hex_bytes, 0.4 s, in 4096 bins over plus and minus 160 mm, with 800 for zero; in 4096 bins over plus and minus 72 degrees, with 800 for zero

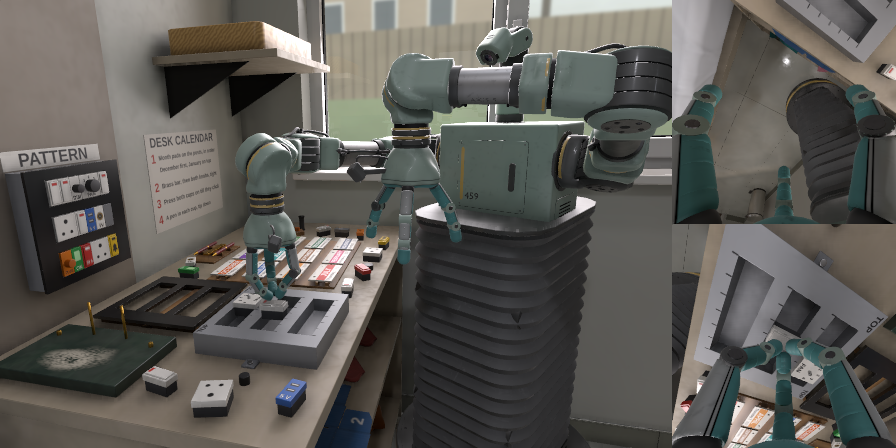R -124 311 743, 0 100 0, -96 0 27, 6, tips 0 -11 146, 9 5 147, -9 5 147. L 115 200 678, 0 100 0, -70 0 71, 142, tips 0 82 147, 71 -41 147, -71 -41 147. Base. Camera 398, -1 24 97, 100 3 0

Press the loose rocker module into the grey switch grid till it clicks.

800800800800800800FFF8008488037D57E180283A7EE803800800800800800800000800800800800800800800800800800800800
